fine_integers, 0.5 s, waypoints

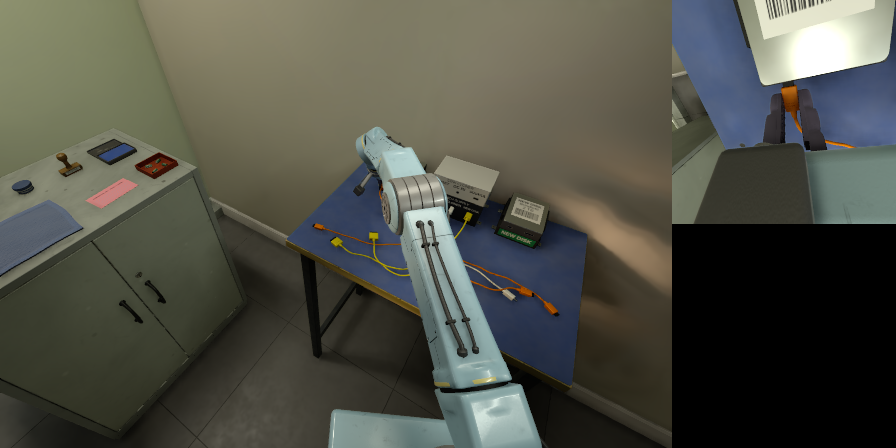R 828 115 58, 39 -21 -90, -48 -88 -1, 14. Base. Camera 20 192 679, 70 6 -71, 9 -100 0
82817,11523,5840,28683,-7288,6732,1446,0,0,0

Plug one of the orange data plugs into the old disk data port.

83459,11159,5819,28567,-7256,6903,34,-6,-1,-7
